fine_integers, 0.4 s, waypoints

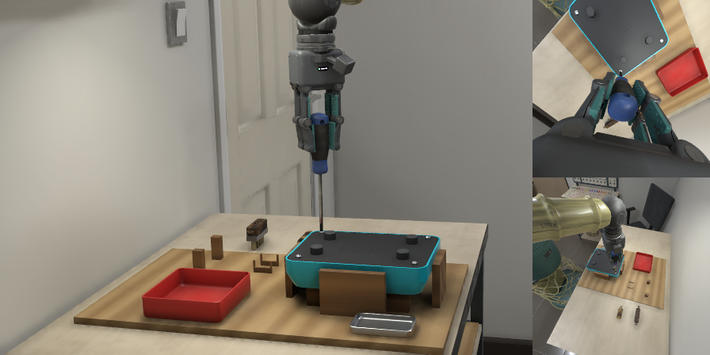R 675 -37 1104, 0 1 -100, 84 54 0, 31. Base. Camera 395 1362 1339, 25 -95 -20, -97 -25 -4
67547,-3726,110392,-15046,-27536,-102,3053,0,0,0

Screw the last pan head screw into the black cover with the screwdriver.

67649,-3888,110169,-25645,-18135,-30,0,-4,19,-2
